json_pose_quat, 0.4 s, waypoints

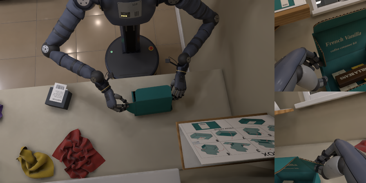R 597 -68 170, 26 76 -60, 96 -17 20, 1, tips 15 36 124, 21 50 126, 4 54 125, -13 54 122, -28 52 110. L 544 196 99, 48 -42 -77, -86 -4 -51, 28, tips 16 -27 124, 21 -70 125, 4 -70 125, -12 -71 121, -27 -73 109. Base. Camera 800 -29 1279, -24 2 -97, 10 100 0
{"right": {"position": [0.597, -0.068, 0.170], "rotation": [0.212, -0.654, -0.608, -0.396], "gripper": 0.001, "thumb": [0.015, 0.036, 0.124], "index": [0.021, 0.050, 0.126], "middle": [0.004, 0.054, 0.125], "ring": [-0.013, 0.054, 0.122], "little": [-0.028, 0.052, 0.110]}, "left": {"position": [0.544, 0.196, 0.099], "rotation": [0.038, -0.639, 0.691, -0.336], "gripper": 0.028, "thumb": [0.016, -0.027, 0.124], "index": [0.021, -0.070, 0.125], "middle": [0.004, -0.070, 0.125], "ring": [-0.012, -0.071, 0.121], "little": [-0.027, -0.073, 0.109]}, "base": [0.000, 0.000, 0.000]}

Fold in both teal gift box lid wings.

{"right": {"position": [0.593, -0.067, 0.168], "rotation": [0.191, -0.706, -0.536, -0.421], "gripper": 0.000, "thumb": [0.018, 0.059, 0.115], "index": [0.020, 0.041, 0.120], "middle": [0.005, 0.049, 0.123], "ring": [-0.012, 0.051, 0.120], "little": [-0.027, 0.049, 0.110]}, "left": {"position": [0.543, 0.195, 0.089], "rotation": [0.034, -0.640, 0.692, -0.332], "gripper": 0.058, "thumb": [0.007, 0.002, 0.124], "index": [0.021, -0.071, 0.125], "ring": [-0.012, -0.071, 0.122], "little": [-0.027, -0.075, 0.109]}}
